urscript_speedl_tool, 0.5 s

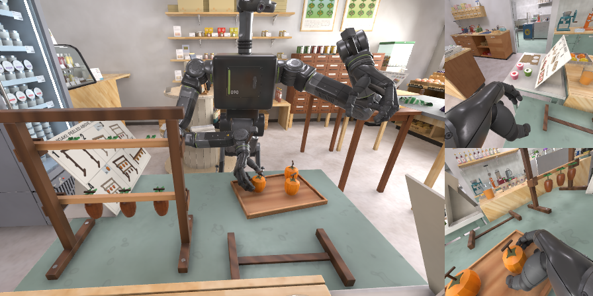R 129 449 641, 59 57 -57, -70 0 -72, 64, tips 15 7 124, 24 86 126, 7 87 126, -10 40 66, -22 39 60. L 366 150 516, -38 86 -33, -65 0 76, 51, tips 15 -14 125, 24 -80 125, 6 -80 126, -10 -40 66, -21 -39 59. Base. Camera 491, 0 43 90, 100 1 0

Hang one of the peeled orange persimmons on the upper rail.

speedl(in_tool([0.001, -0.001, 0.000, 0.00, 0.00, 0.00]), a=5) # right
rq_move(167) # right
set_thumb([-0.001, 0.027, -0.001]) # right
set_index([0.000, -0.025, 0.000]) # right
set_middle([0.000, -0.026, -0.001]) # right
set_ring([0.000, 0.000, 0.000]) # right
set_little([0.000, 0.000, 0.000]) # right
speedl(in_tool([0.000, 0.000, 0.000, 0.00, 0.00, 0.00]), a=5) # left
rq_move(118) # left
set_thumb([0.000, 0.000, 0.000]) # left
set_index([0.000, 0.000, 0.000]) # left
set_middle([0.000, 0.000, 0.000]) # left
set_ring([0.000, 0.000, 0.000]) # left
set_little([0.000, 0.000, 0.000]) # left
set_base([0.000, 0.000, 0.000])
